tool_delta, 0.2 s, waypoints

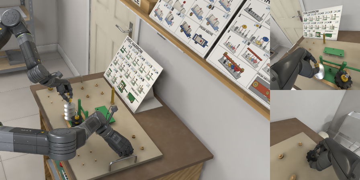R 58 1107 1121, 26 91 34, 80 0 -60, 26, tips 15 19 125, 15 76 126, 6 43 74, -10 40 66, -22 39 59. L -239 1007 1351, 39 91 -16, -38 0 -93, 5, tips 15 -34 124, 15 -62 125, 7 -45 62, -10 -43 56, -22 -41 51. Base. Camera 1157, 5 56 82, 100 -9 0

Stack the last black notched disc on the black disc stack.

R500500500500500500494t500504500i500494500m500500500r500500500l500499499 L495500510500500500495t501491497i502509497m500500500r500501500l501500500 B500500500
